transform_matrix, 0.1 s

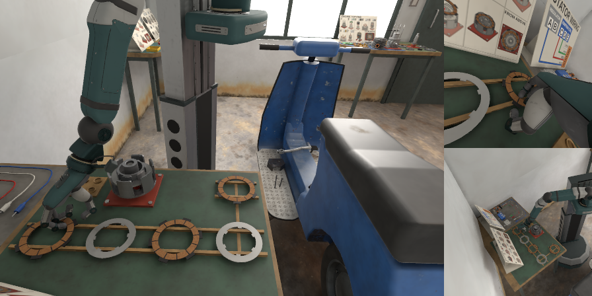R -24 -630 4, 16 -6 -98, -39 -92 0, 18, tips 17 24 106, 17 70 108, 6 44 74. Base. Camera 462 -824 499, -37 75 -55, 89 46 3
matrix: 0.906 -0.390 0.163 -0.024 -0.384 -0.921 -0.065 -0.630 0.176 -0.004 -0.984 0.004; gripper: 0.018; thumb: 0.017 0.024 0.106; index: 0.017 0.070 0.108; middle: 0.006 0.044 0.074
base: 0.000 0.000 0.000

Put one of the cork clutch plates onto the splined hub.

matrix: 0.910 -0.381 0.160 -0.020 -0.375 -0.924 -0.071 -0.620 0.175 0.005 -0.984 0.004; middle: 0.006 0.043 0.075
